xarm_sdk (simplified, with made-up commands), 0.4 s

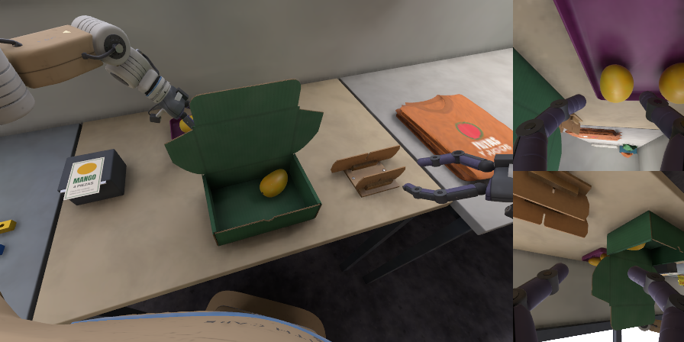R 421 -233 175, 37 69 -62, -88 47 0, 63, tips 0 -40 146, 0 40 147. L 539 252 90, 15 -61 -77, 92 37 -11, 57, tips 0 52 148, 0 -21 147. Base. Head 13 52. Camera 100 16 525, 59 14 -80, 22 -97 0
right.set_servo_cartesian([421.0, -233.3, 175.1, -179.9, 51.8, -117.9])
right.set_gripper_position(427)
right.move_thumb(0.0, -40.3, 146.0)
right.move_index(0.0, 39.7, 146.6)
left.set_servo_cartesian([539.1, 252.3, 90.2, -171.7, 38.5, 117.0])
left.set_gripper_position(383)
left.move_thumb(0.0, 52.4, 147.7)
left.move_index(0.0, -21.0, 146.7)
base.move(0.0, 0.0, 0.0)
head.move(12.9, 52.5)

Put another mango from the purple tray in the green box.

right.set_servo_cartesian([421.2, -233.6, 174.9, -179.9, 51.8, -117.9])
right.set_gripper_position(431)
right.move_thumb(0.0, -40.5, 146.0)
right.move_index(0.0, 40.4, 146.2)
left.set_servo_cartesian([557.5, 229.0, 81.6, -173.3, 39.7, 115.5])
left.set_gripper_position(385)
left.move_thumb(0.0, 51.6, 147.7)
left.move_index(0.0, -21.5, 146.0)
base.move(0.1, 0.0, 0.0)
